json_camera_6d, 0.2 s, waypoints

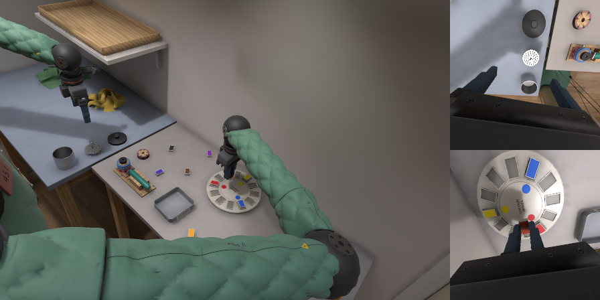R 15 87 1066, -10 74 66, -65 46 -61, 18. L -529 -143 1077, -11 74 67, 61 58 -54, 110. Camera 853, 10 -74 -67
{"right": {"position": [0.015, 0.087, 1.066], "rotation": [0.756, 0.492, -0.432, -0.646, 0.457, -0.611], "gripper": 0.018}, "left": {"position": [-0.529, -0.143, 1.077], "rotation": [0.782, -0.352, 0.514, 0.614, 0.576, -0.539], "gripper": 0.110}}

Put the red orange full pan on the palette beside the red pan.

{"right": {"position": [-0.012, 0.075, 1.094], "rotation": [0.744, 0.504, -0.438, -0.660, 0.451, -0.601], "gripper": 0.000}, "left": {"position": [-0.529, -0.144, 1.077], "rotation": [0.782, -0.352, 0.514, 0.614, 0.576, -0.540], "gripper": 0.110}}
